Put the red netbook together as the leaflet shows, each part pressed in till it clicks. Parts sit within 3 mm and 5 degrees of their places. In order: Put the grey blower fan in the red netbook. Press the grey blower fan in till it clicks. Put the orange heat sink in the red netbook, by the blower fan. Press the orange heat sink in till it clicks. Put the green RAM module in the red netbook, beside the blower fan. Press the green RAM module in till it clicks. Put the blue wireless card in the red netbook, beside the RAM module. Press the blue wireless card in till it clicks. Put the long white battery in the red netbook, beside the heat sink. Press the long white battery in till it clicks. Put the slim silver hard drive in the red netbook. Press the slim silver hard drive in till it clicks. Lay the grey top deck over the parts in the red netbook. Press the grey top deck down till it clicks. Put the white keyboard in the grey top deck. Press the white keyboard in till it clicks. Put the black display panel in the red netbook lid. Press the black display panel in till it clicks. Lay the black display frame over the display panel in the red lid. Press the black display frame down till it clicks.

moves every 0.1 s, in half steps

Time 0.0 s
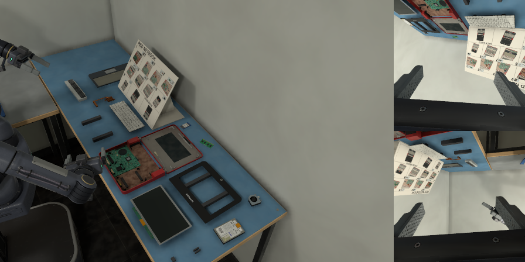C544 R414737454479532592404510474110e363672398 L348716554587548490497527596110e236679513

R498498500 L498500500
B503498501
B509492505
R502502500 B519483509
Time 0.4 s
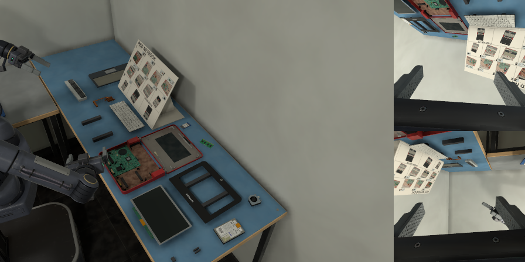C544 R416737455478532592404510473110e366672398 L350716554587548490496527596110e238679511

B528475513
B536468517
B541464520
B545461522
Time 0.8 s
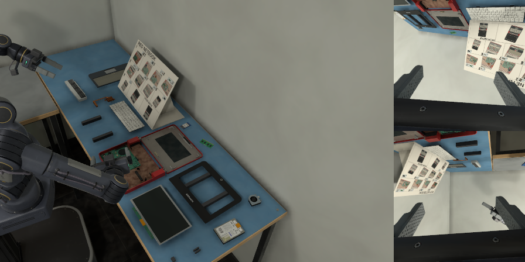C544 R439737455473532591406510468110e389672396 L367716550588548495490527596110e255679503

B547459523
B546460523
B545461522
B542464520
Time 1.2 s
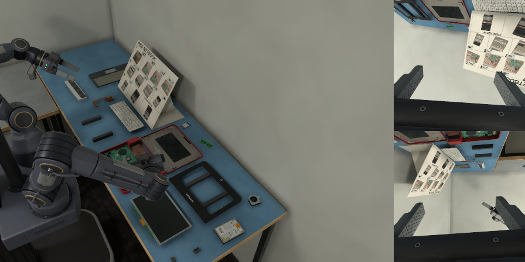C544 R466738457466532589408510462110e420672395 L387716548588548501484527595110e279679492

B536468518
B529474515
B519483509
B511491505
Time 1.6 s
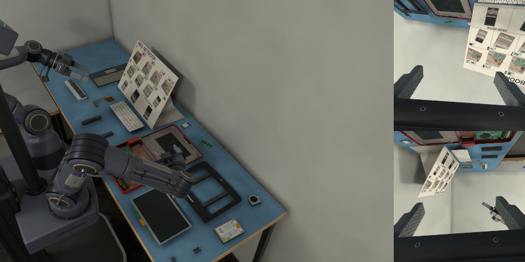C544 R481738459463532587410510458110e439672395 L399716547587548505480527594110e294679486

hold
hold
hold
hold
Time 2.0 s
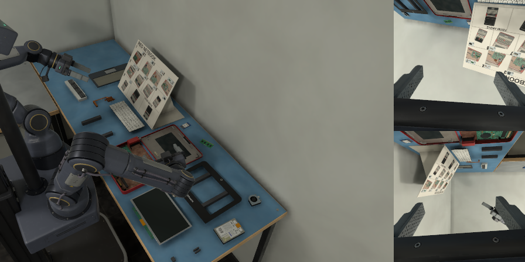C544 R480737460463532587410510458110e441672396 L399716547588548505480527594110e295679486

hold
hold
hold
R510502499494496498500
R522506496488492493460
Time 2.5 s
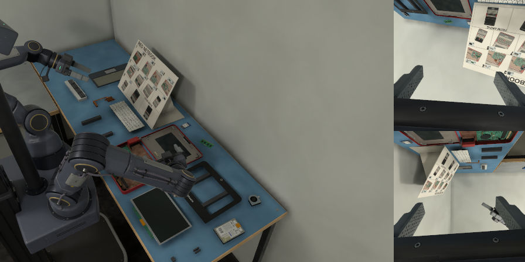C544 R482738459462534586410510457110e441673396 L399716547588548505480527594110e296679486

R537512493483486489460
R545516491477484486460
R547518492473484482500
R543518489473484480460
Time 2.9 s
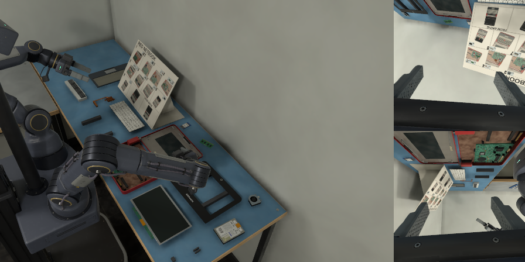C544 R491741458457551575417511445089e448676398 L399716547588548505480527594110e295679486

R541518489476486478470
R541518489476486476500
R541516489474486474500
R539516491476488474500
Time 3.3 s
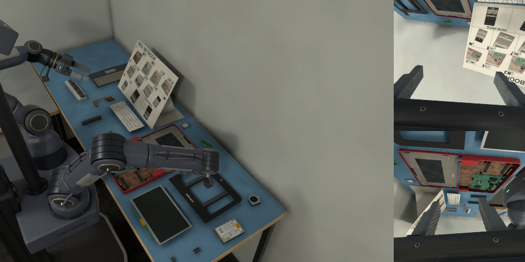C544 R501745455461571558426513434059e452678402 L399716547588548505480527594110e295679486

R539516491478488474500
R539516491478486474500
R541516489478486472500
R541516489480486472500
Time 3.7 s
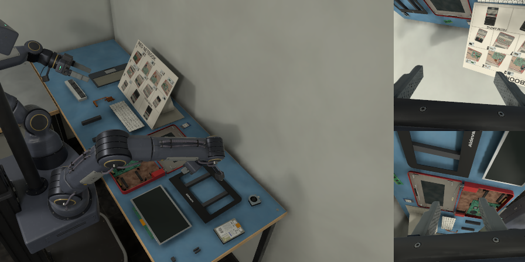C544 R510749453471587541436515424059e454678406 L399716547588548505480527594110e295679486

R541514489480484472500
R545516489480482472500
R549518490482482473500
R549518490484480473500
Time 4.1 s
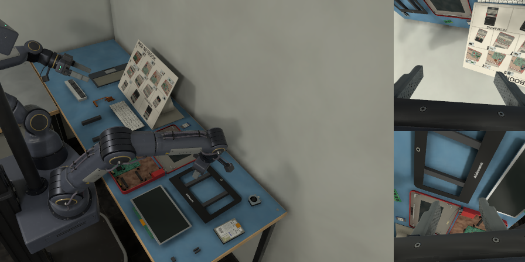C544 R520753451486596525450515415059e457679410 L399716547588548505480527594110e295679486

R553520488484476475500
R557522488484474477500
R563524489485472481500
R565524491487470483500
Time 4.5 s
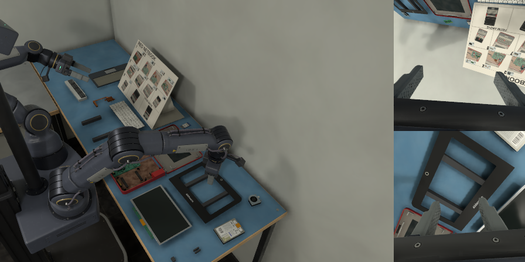C544 R533758448499599512471511405059e462683414 L399716547588548505480527594110e295679486

R565530491489468487500
R567532491491466489500
R567532491491466487500
R569534491491468485500
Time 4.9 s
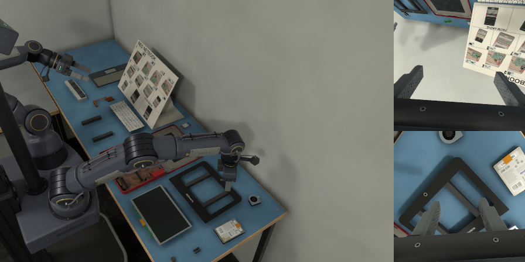C544 R548765446506600505496505400059e472694419 L399716547588548505480527594110e295679486

R567536491495468482500
R565536495498470480500
R560536497500472476500
R558538500502472474500
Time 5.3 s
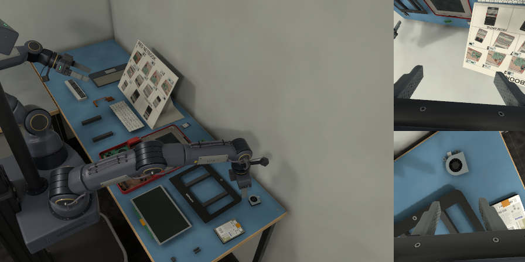C544 R563774445519598505520501402059e478703420 L399716547588548505480527594110e295679486

R550540502506474472500
R542538505506478474500
R528532504505484482500
R516526505503492490500
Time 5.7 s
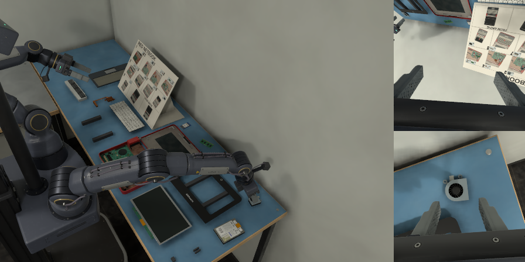C544 R573783446534593513537500407059e480708417 L399716547588548505480527594110e295679486

R508514503502496494500
hold
hold
hold
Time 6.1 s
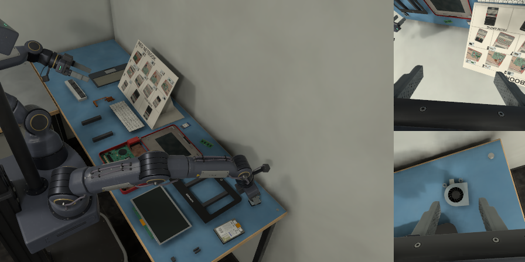C544 R574785447536592515538500408059e480709416 L399716547588548505480527594110e295679486

hold
hold
R496496500
R496494500
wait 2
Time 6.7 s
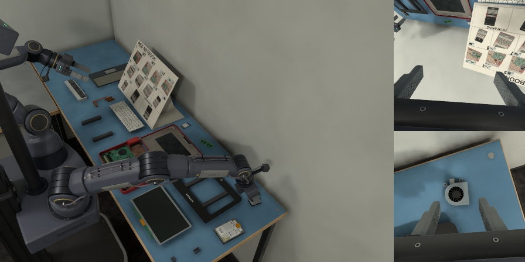C544 R574784447536592515538500408059e480709416 L399716547588548505480527594110e295679486

hold
R502512506
R507526511
R513538513
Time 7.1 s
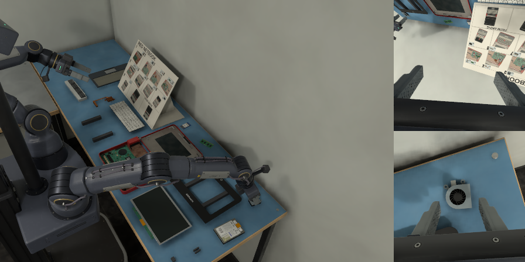C544 R575788448536592515538500408059e481711417 L399716547588548505480527594110e295679486

R515540513498500498500
R513534509
R508522505
R502510500
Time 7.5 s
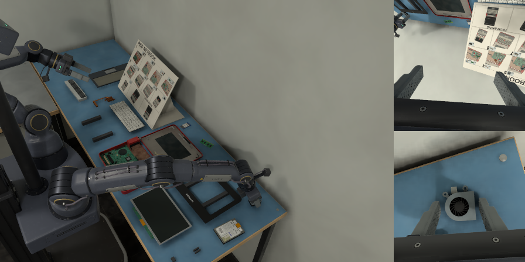C544 R578795450536592514538499408059e484718420 L399716547588548505480527594110e295679486

hold
hold
R498498500500500500479
hold
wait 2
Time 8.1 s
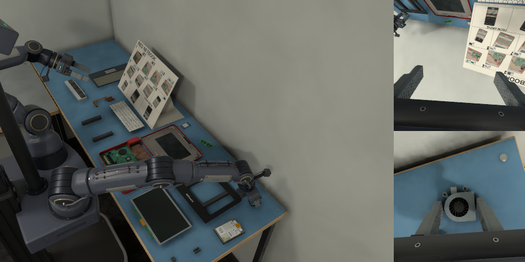C544 R578795450536592514538499408046e484719421 L399716547588548505480527594110e295679486

hold
hold
hold
R498496500500500500492
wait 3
R498478500500498500500 L503504510500506502500
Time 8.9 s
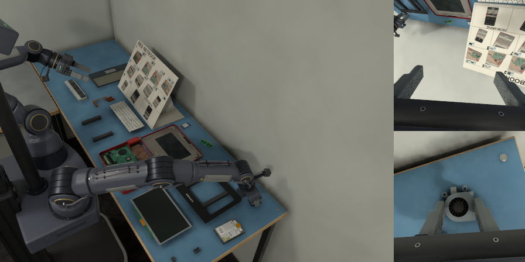C544 R578795450536592514538499408044e484719421 L399716547588548505480527594110e295679486

R496458502 L510508523500514506460
R492454505500492500500 L517512539501522512460
R485460507500486500500 L524516554501528516460
R475466512500478500500 L528520558503530516460
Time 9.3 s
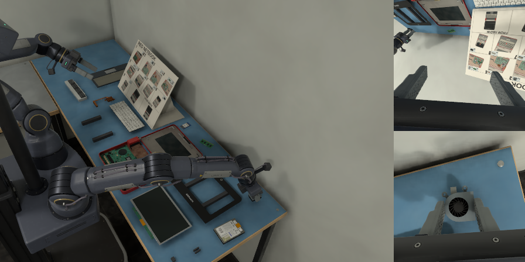C544 R576787451535592516544499410044e483714419 L403719555583555491493526596090e304671503

R465470517502472500500 L528522558505532516460
R452472520502468500500e483466467 L526522556507532519468
R444476526500464500500 L526522554507530519500
R440480527500462500500 L520522552509530517500
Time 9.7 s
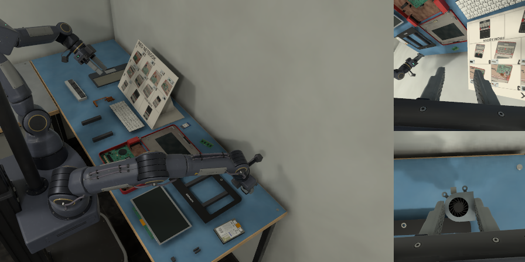C544 R567781456531592525564499423044e479706413 L410724568570567475513523596044e322665522

R438482527500464502500 L516522549511530517500
R438486527500464502500 L515522545511530517500
R438488527500462500500 L511522543513528517500
R438488525500462500500 L507524541515528515500
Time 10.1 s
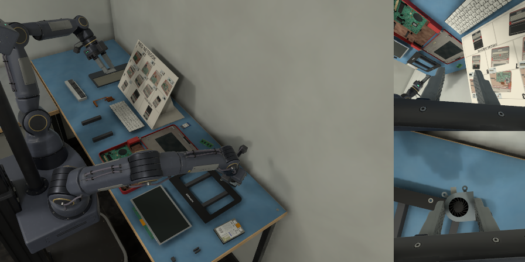C544 R553778462522592532583499445044e474699408 L413729579553578466533518593044e339665535

R438488525500464502500 L505522537515530515500
R436490527500464502500 L503522536515530515500
R438494527500462500500 L501524534517530513500
R440492525502464500500 L500522530517530511500
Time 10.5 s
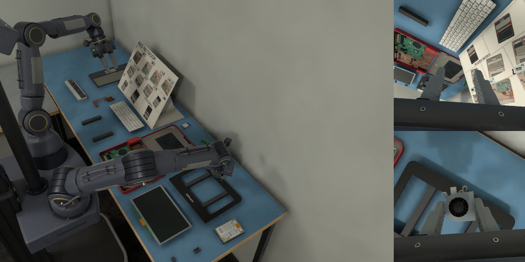C544 R540777468512592537596499471044e471696405 L414734587536587465552512584044e350668543

R440492523502464502500 L498522528517532511500
R440494523500462500500 L494522528517532511500
R440496523500464500500 L492522527515530509500
R438496523500464500500 L490524525515532509500
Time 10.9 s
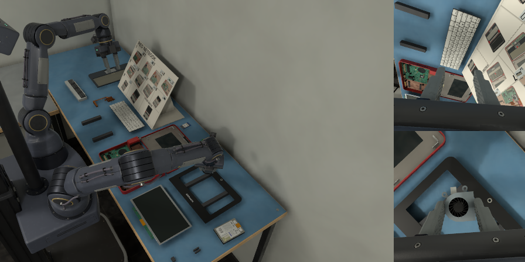C544 R527776473501592539600499499044e469694403 L414739593520593470570507571044e358672547

R440496523500464500500 L490524521515532507500
R440494523500462500500 L490522519515532507500
R440496523500462502500 L487522519515532507500
R440496523500462502500e506506502 L487524519516534505500
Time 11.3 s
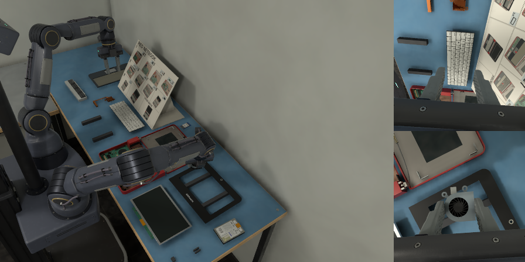C544 R514775479490592538596500527044e469693403 L411745598508597477585505552044e361673549

R444498520500466500500e506506502 L487522517514532505500
R467498512500480500500 L489514509508520505500
R488498503
hold
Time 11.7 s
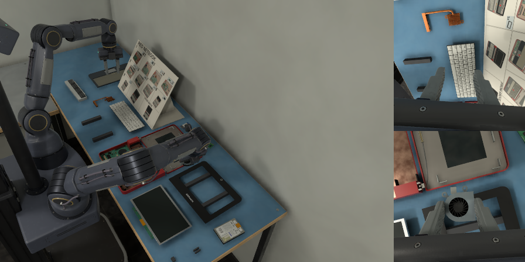C544 R506775482483592535591500542044e469694404 L410748601502598482592505538044e362674550

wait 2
L498498498
L496496498
R498500498
L498498498
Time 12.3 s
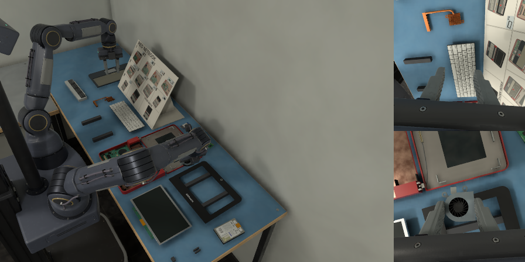C544 R506775482484592535591500542044e469694404 L409748601502598482592505538044e362674549

hold
hold
R475498508500484500500 L492510505506514500500
R450498518500468500500 L485522511512530503500
R440498523500462500500 L481526513512536505500
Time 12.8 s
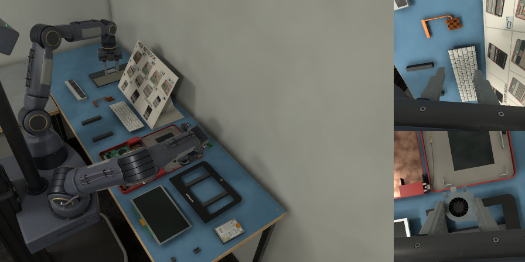C544 R501775483480592533585500552044e470694404 L408750602500599487596504528044e361673549

R438498523500462500500 L481526513512536505500
R440498521500464500500 L479526510512534503500
R440500519500462500500 L479524510512534501500
R440500519500462500500 L481526511512536501500
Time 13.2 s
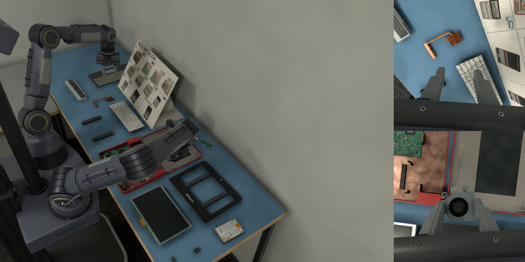C544 R488775489471592526567500575044e471694408 L404756604495600496600505502044e360673549

R442500520500464500500 L481526509512534501500
R442500522500464500500 L481526507512534499500
R440500519500464500500 L483528507510534497500
R442500520500464500500 L483528507510536497500
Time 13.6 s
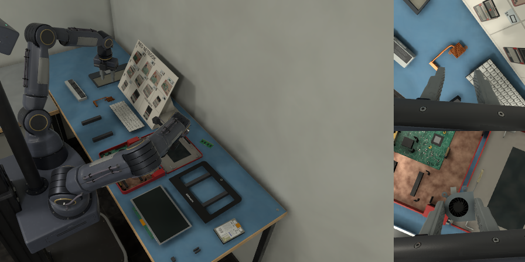C544 R476775493465592516543500590044e472695413 L400763607496600506597505476044e357672548

R440502521500462500500 L484530505512536495500
R442504520500464500500 L486530505513534493500
R440504519500464500500 L488530505511534491500
R440504519500462500500 L490530505511534491500
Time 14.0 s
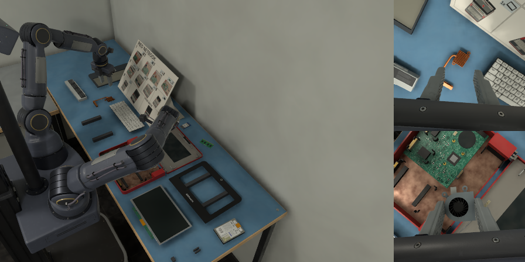C544 R463776498462592506516501599044e474697421 L398770608504599515587504451044e352671548

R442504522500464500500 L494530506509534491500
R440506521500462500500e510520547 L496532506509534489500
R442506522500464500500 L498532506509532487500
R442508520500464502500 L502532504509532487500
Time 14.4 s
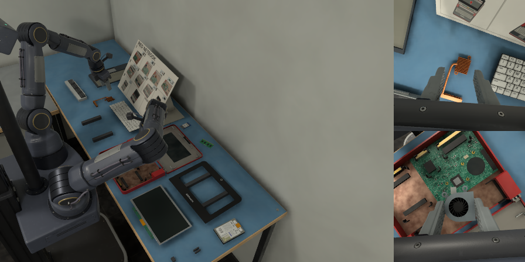C544 R450778503462592494487501599044e475700431 L397777610517597519572502430044e349672550

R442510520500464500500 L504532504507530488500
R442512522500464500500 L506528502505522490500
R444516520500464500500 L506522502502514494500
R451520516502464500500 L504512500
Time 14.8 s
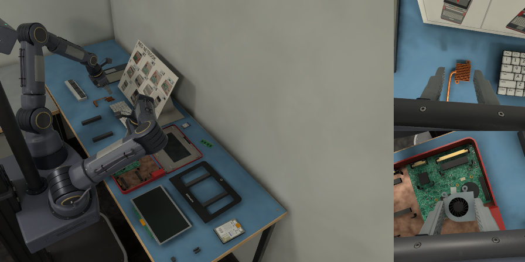C544 R437781508465592484460501592044e474704444 L398784611526595519558500419044e347675554

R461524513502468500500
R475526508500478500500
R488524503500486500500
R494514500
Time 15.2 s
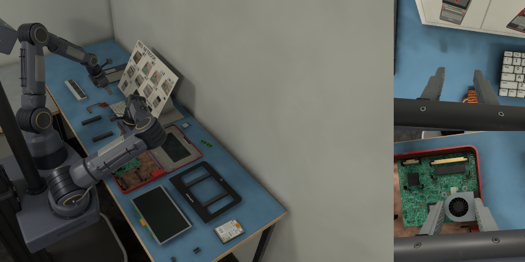C544 R431787510468592478444501583044e473708453 L398785611527595519558500419044e347675555

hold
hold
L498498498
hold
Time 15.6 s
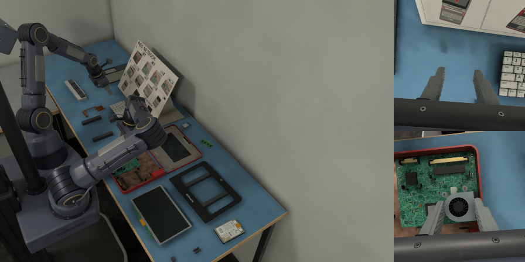C544 R431787510469592478444501583044e473708453 L398785611527595519558500419044e347675555

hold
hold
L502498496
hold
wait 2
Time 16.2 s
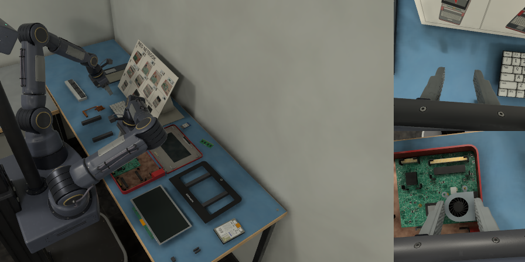C544 R431787510469592478444501583044e473708453 L398785611527595519558500419044e347675555

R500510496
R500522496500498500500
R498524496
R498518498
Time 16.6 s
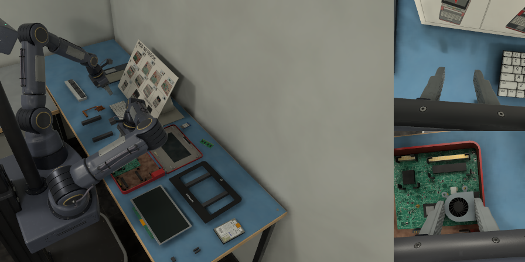C544 R431791510469592477443501582044e474710454 L398785611527595519558500419044e347675555

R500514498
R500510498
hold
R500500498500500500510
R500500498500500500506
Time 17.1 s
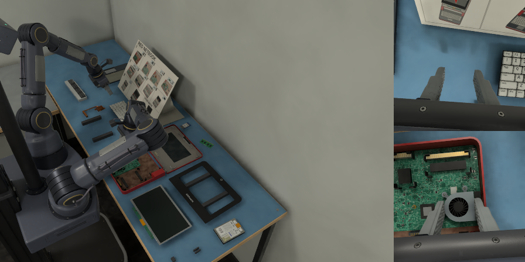C544 R431793510469592477443501582044e474711454 L398785611527595519558500419044e347675555

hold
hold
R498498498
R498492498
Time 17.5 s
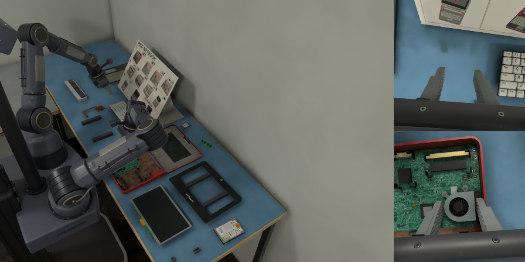C544 R431793510469592477443501582050e474711455 L398785611527595519558500419044e347675555

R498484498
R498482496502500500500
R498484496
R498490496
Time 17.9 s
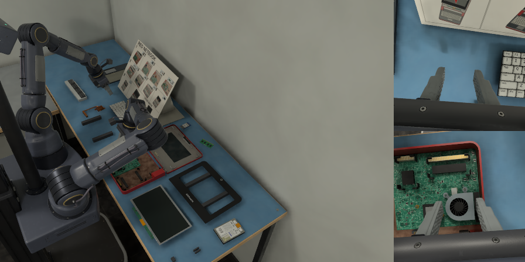C544 R431790510468592478443500582050e474709453 L398785611527595519558500419044e347675555

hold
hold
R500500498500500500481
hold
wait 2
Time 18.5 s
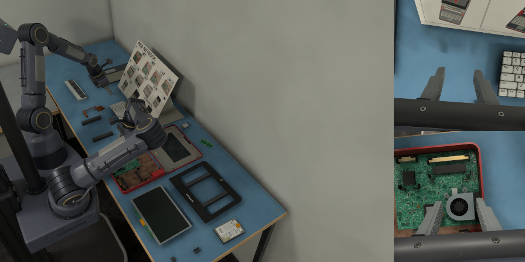C544 R431790510468592478443500582045e474709453 L398785611527595519558500419044e347675555

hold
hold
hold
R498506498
